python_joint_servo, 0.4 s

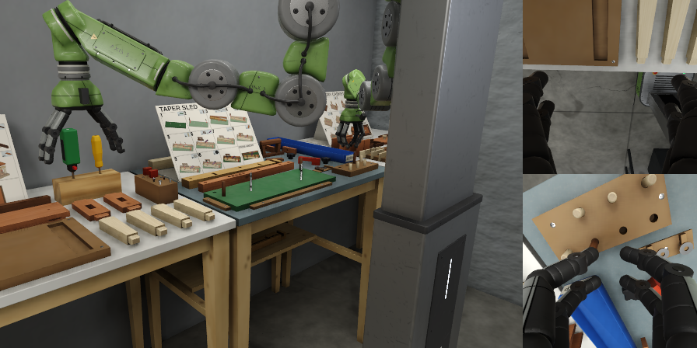R joints 42 25 36 41 134 129 22, 483 -559 104, 0 1 -100, 35 94 1, 22, tips 18 -19 147, 18 19 146, -18 19 147, -18 -19 147. L joints 45 3 84 30 72 -161 117, 411 527 243, 0 0 -100, 0 -100 0, 126, tips 18 74 147, 18 -74 147, -18 -74 147, -18 74 147. Torso joints 802. Base. Camera -465 826 436, 70 -66 -27, -68 -73 1
right.servo_j([0.738, 0.440, 0.628, 0.719, 2.338, 2.255, 0.384])
right.gripper.move(0.022)
right.move_thumb(0.018, -0.019, 0.147)
right.move_index(0.018, 0.019, 0.146)
right.move_middle(-0.018, 0.019, 0.147)
right.move_ring(-0.018, -0.019, 0.147)
left.servo_j([0.788, 0.051, 1.473, 0.522, 1.254, -2.813, 2.035])
left.gripper.move(0.126)
left.move_thumb(0.018, 0.074, 0.147)
left.move_index(0.018, -0.074, 0.147)
left.move_middle(-0.018, -0.074, 0.147)
left.move_ring(-0.018, 0.074, 0.147)
torso.move(0.802)
base.move(0.000, 0.000, 0.000)

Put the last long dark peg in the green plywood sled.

right.servo_j([0.774, 0.546, 0.512, 0.671, 2.402, 2.149, 0.442])
right.move_ring(-0.018, -0.018, 0.147)
left.servo_j([0.788, 0.051, 1.472, 0.523, 1.253, -2.813, 2.035])
